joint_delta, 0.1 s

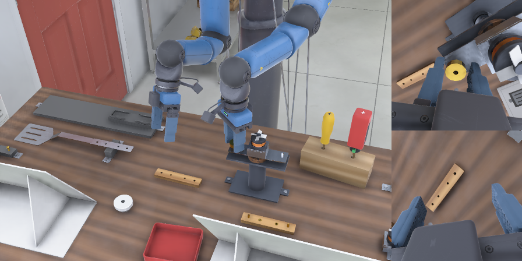R joints 34 -9 127 0 -96 40, 381 -418 132, 31 -21 -93, -92 -30 -24, 94. L joints -47 47 51 0 -98 157, 493 -234 151, 0 0 -100, 94 33 0, 35. Torso joints 804. Base. Camera 1454 -437 1009, -77 8 -64, 15 99 -5

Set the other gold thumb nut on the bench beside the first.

L500500499500500236500 B500500500
